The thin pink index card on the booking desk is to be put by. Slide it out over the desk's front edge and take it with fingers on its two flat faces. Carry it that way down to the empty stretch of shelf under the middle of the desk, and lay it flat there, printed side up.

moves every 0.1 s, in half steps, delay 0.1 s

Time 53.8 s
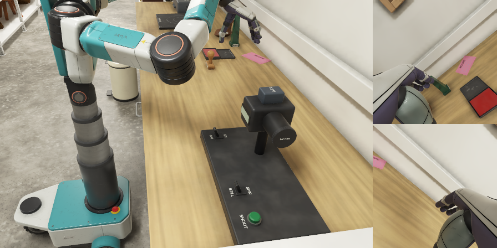C535 R541581491500600500599500515093t515490622i521603619m504605623r487605619l472601598e489569418 L516568606500600500401500485093t515510622i521397619m504395623r487394619l472398598e433568636

hold
Rt507504501i500503499m500501500
Rt534523501i501509496m500510498r500504498
Rt556553489i503523487m500522492r498514493l497504497
Rt553579469i505530479m500532485r497523486l494509493
Rt518588454i504527478m501530481r496529478l491515487
Rt487569459i503515485m501520485r497521483l491515485
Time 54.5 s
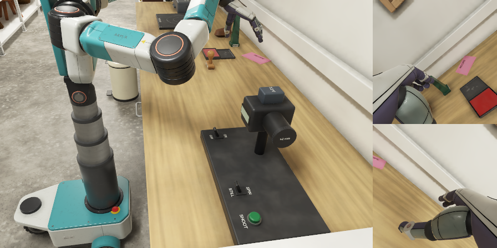C535 R541581491500600500599500515075t570535614i524624608m504625616r486618613l469605596e489569418 L516568606500600500401500485093t515510622i521397619m504395623r487394619l472398598e433568636

Rt479538477i501506493
Rt485515491i501502497m500506494r499506493
Rt492505498m500504496r499503496
R500502506500498500500t495502500m500504496
R504508514500496500500
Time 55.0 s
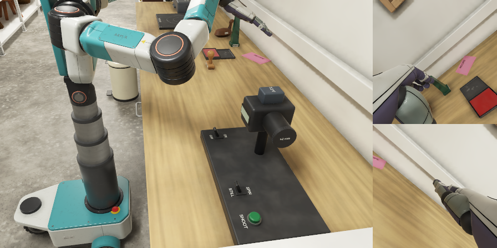C535 R541581491500600500599500515025t558603574i527640593m505647599r483641594l460620581e489569418 L516568606500600500401500485093t515510622i521397619m504395623r487394619l472398598e433568636

R508520530500492500500
R512530549500488500500 L498498499
R517538567500486500500
R521544579500482500500
R521550584500480500500
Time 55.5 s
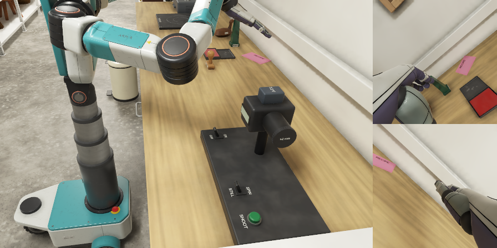C535 R544588501500600500597500523026t555604574i527640592m505650597r482641593l460620581e492572425 L516568606500600500401500485093t515510622i521397619m504395623r487394619l472398598e433568636

R522550582501480498500
R522550582501480498500
R521550584501480498500e514516558
R521550584503480499500
R521548584503482499500
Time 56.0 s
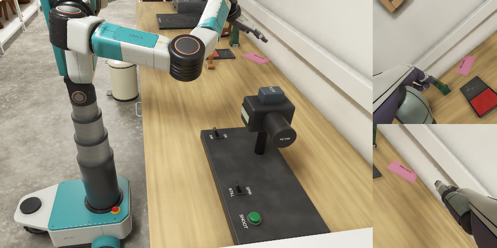C535 R550602525500600499591501541026t555604574i527640592m505650597r482641593l460620581e497578442 L516568606500600500401500485093t515510622i521397619m504395623r487394619l472398598e433568636

R521550584501482498500
R521550584501480498500
R522550582500480500500
R522550582500480500500
R521546578503482499500
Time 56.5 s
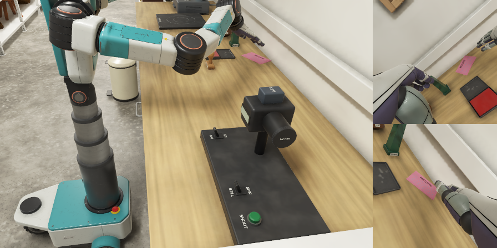C535 R556616548499600499582501558026t555604574i527640592m505650597r482641593l460620581e498583462 L516568606500600500401500485093t515510622i521397619m504395623r487394619l472398598e433568636

R518540570503484499500
R514528551501488498500
R510518533501492498500
R505508517
hold
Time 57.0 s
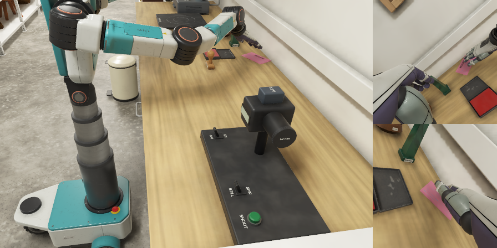C535 R560626564499600499573501568026t555604574i527640592m505650597r482641593l460620581e495584481 L516568606500600500401500485093t515510622i521397619m504395623r487394619l472398598e433568636

R500498500501500498500
R500498500
hold
R502506501e502494501
R506516500e501494504
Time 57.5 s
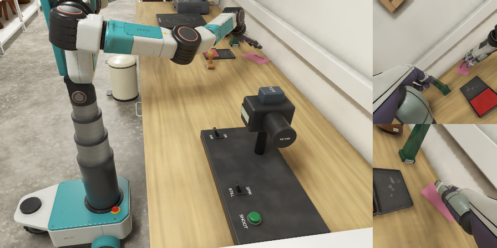C535 R560626565500600500573500568026t555604574i527640592m505650597r482641593l460620581e495584482 L516568606500600500401500485093t515510622i521397619m504395623r487394619l472398598e433568636

R513532500e498496512
R515548501e495498520
R513550500e494502517
R508542501e495502515
R504532501e495500509
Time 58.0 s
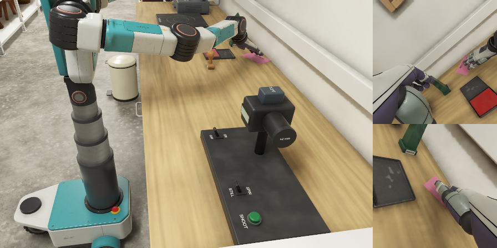C535 R563636565500600500573500568026t555604574i527640592m505650597r482641593l460620581e494583485 L516568606500600500401500485093t515510622i521397619m504395623r487394619l472398598e433568636

R500518500e498504506
R499510497
hold
hold
Rm499498503
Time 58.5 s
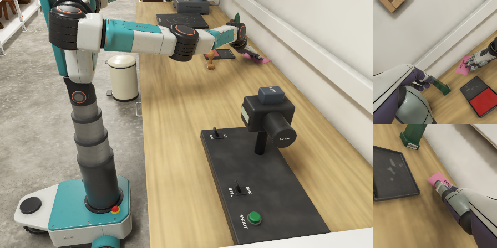C535 R564640566501600501573499568027t555604574i527640592m505651595r482641593l460620581e494584486 L516568606500600500401500485093t515510622i521397619m504395623r487394619l472398598e433568636

Rm499497504
R499504496
R499504491
R498506480
R499508466m499496504
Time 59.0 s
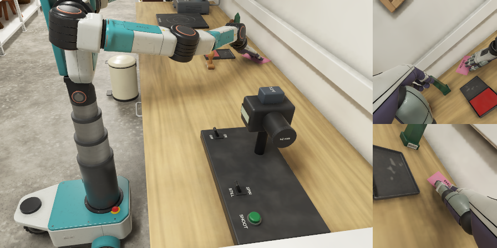C535 R564641565501600501573498569027t555604574i527640592m505652595r482641593l460620581e494584485 L516568606500600500401500485093t515510622i521397619m504395623r487394619l472398598e433568636

R496508450
R495506437m498495506
R490506425m498496505
R484506420e507502409
R474504417m498494507
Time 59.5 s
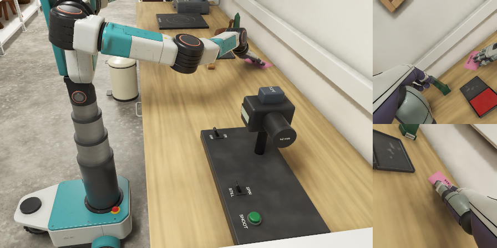C535 R563641550502600501573498569027t555604574i527640592m505652593r482642592l460620581e497586469 L516568606500600500401500485093t515510622i521397619m504395623r487394619l472398598e433568636

R464504415498500506500i499500501
R455504416498498506500
R447506416497498503500m498494507
R442506418497496503500
R437504421496496505500i501500500e472494410
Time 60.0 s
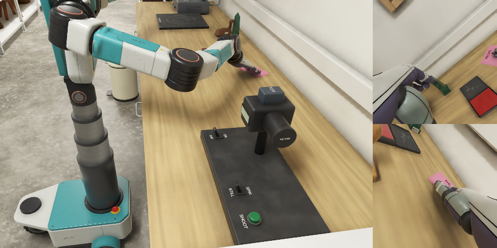C535 R552641528502600501571497570027t555604574i526641592m504652594r482642592l460620581e495587441 L516568606500600500401500485093t515510622i521397619m504395623r487394619l472398598e433568636

R434504422496494505500m500494508e467492412
R434506424498494506500e462494415
R434506424498494506500i500501499m501493509e458494420
R432506423497492503500m501491510e453490422
R431506425497490503500
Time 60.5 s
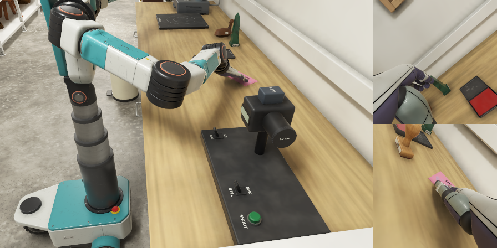C535 R535641508502600502567498574027t555604574i527641591m503652594r482642592l460620581e485586417 L516568606500600500401500485093t515510622i521397619m504395623r487394619l472398598e433568636

R431506425496492505500m501491510
R431506425496492505500
R431506425496490505500m501491510
R432506423496490505500m501490511
R431506425496490505500
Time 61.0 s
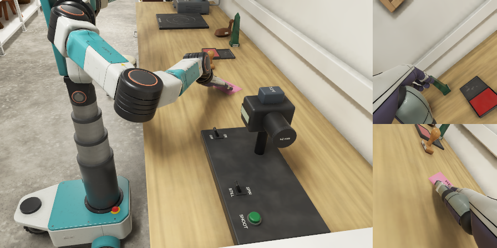C535 R518641488502600502560497580027t555604574i527641591m504651595r482641593l460620581e469582396 L516568606500600500401500485093t515510622i521397619m504395623r487394619l472398598e433568636

R436506429496492505500
R442506437496492505500m501489511
R454506450m501489512
R470506466494496504500m502489512
R483506481
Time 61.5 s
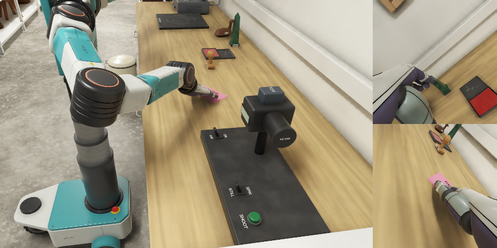C535 R505641474502600503555497583027t555604574i527641591m504650596r482641593l460620581e451576383 L516568606500600500401500485093t515510622i521397619m504395623r487394619l472398598e433568636

R491508490
Rm501489512
Rm501488512
R497506497
Rm502488512
Rm502488512e501516503
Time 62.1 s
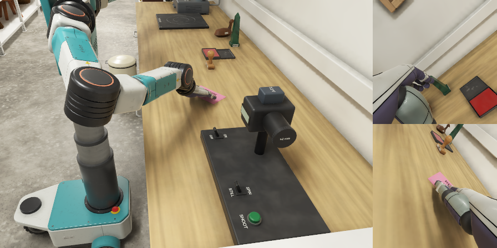C535 R503641471502600502554497584027t555604574i527641591m504651596r482641593l460620581e448575382 L516568606500600500401500485093t515510622i521397619m504395623r487394619l472398598e433568636

Rm502488512
Rm501488512e499524504
Re495530502
Re495530502
Rm501488513e497526503
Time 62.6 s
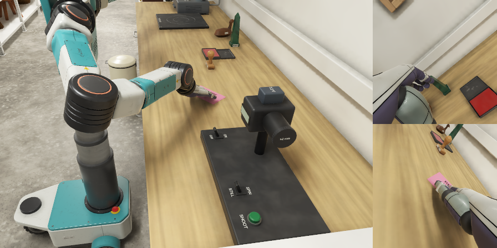C535 R503641471502600502554497584026t555604574i527641591m505650597r482641593l460620581e447580382 L516568606500600500401500485093t515510622i521397619m504395623r487394619l472398598e433568636

Re496532505
Re494538506
Re494536506
Rm501487513e493540508
Rm501486513e492548512
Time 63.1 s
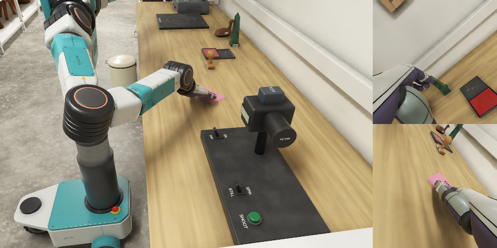C535 R503641472502600502554497584026t555604574i527641591m504650597r482641593l460620581e444587382 L516568606500600500401500485093t515510622i521397619m504395623r487394619l472398598e433568636

Re491552514
R495510496m501488512e490556518
Rm501489511e488564521
Re486570527
Re486574533
